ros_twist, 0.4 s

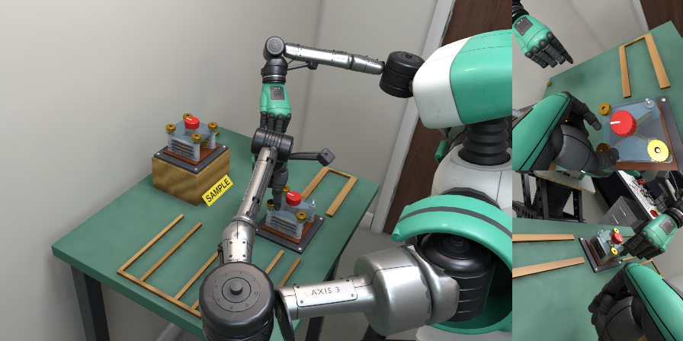R 534 -202 102, 1 1 -100, -61 79 0, 0, tips 21 44 80, 18 48 125, 6 44 74, -10 40 66, -23 39 60. L 439 -2 81, -2 0 -100, -41 91 0, 21, tips 24 -21 125, 15 -69 126, 6 -44 75, -10 -40 66, -22 -39 59. Base. Camera 127 748 709, 36 -74 -57, -87 -48 8

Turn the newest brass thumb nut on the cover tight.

right_twist: {linear: {x: 0.000, y: 0.000, z: 0.000}, angular: {x: 0.00, y: 0.00, z: 0.00}}
right_gripper: {position: 0.000}
right_thumb: {thumb_x: 0.000, thumb_y: 0.000, thumb_z: 0.000}
right_index: {index_x: 0.000, index_y: 0.000, index_z: 0.000}
right_middle: {middle_x: 0.000, middle_y: 0.000, middle_z: 0.000}
right_ring: {ring_x: 0.000, ring_y: 0.000, ring_z: 0.000}
right_little: {little_x: 0.000, little_y: 0.000, little_z: 0.000}
left_twist: {linear: {x: -0.007, y: 0.082, z: -0.001}, angular: {x: 0.00, y: 0.00, z: 0.00}}
left_gripper: {position: 0.016}
left_thumb: {thumb_x: -0.005, thumb_y: -0.003, thumb_z: -0.002}
left_index: {index_x: 0.000, index_y: -0.003, index_z: 0.000}
left_middle: {middle_x: 0.000, middle_y: 0.000, middle_z: 0.000}
left_ring: {ring_x: 0.000, ring_y: 0.000, ring_z: 0.000}
left_little: {little_x: 0.000, little_y: 0.000, little_z: 0.000}
cmd_vel: {linear: {x: 0.001, y: 0.000}, angular: {z: 0.001}}
